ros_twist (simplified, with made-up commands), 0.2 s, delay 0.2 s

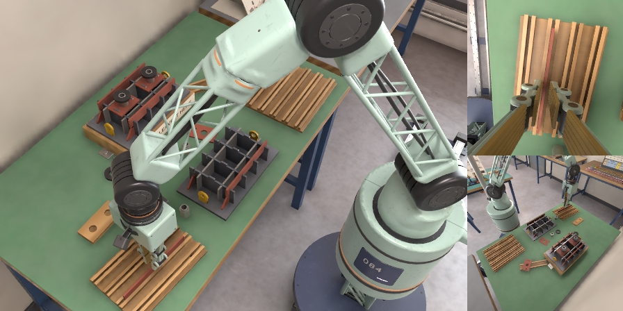R 529 -476 897, 0 0 -100, -11 -99 0, 14. Base. Camera 878 -60 2001, -52 -31 -80, -54 84 3

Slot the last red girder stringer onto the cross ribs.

twist: {linear: {x: 0.002, y: -0.003, z: -0.051}, angular: {x: 0.00, y: 0.00, z: 0.00}}
gripper: {position: 0.014}
cmd_vel: {linear: {x: 0.000, y: 0.000}, angular: {z: 0.00}}
